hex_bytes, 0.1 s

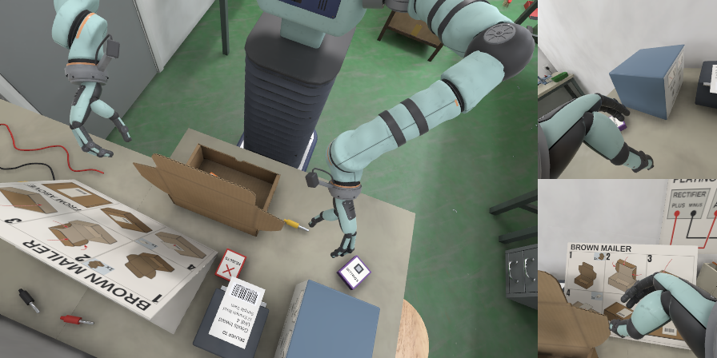R -245 478 283, 57 70 -42, -60 0 -80, 30, tips 13 18 105, 18 61 105, 4 60 105. L 183 603 143, -37 89 -27, -59 -1 80, 67, tips 13 0 104, 18 -79 105, 3 -79 105. Base. Camera 1552, 9 90 42, 100 -10 0

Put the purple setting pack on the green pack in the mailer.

8047FF803800800800A128008008008008008008008008007166E77D18008008002BA800800800800800800800800800800800800
